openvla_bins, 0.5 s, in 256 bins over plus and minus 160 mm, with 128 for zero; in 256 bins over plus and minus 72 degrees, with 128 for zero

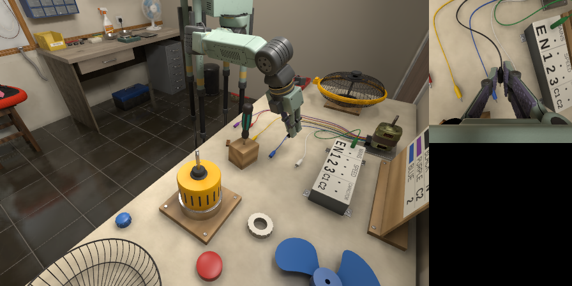R 243 -46 675, 41 67 62, 56 36 -75, 11. Base. Camera 463, -1 -79 -61

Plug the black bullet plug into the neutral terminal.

191 126 95 128 180 112 0 128 128 128
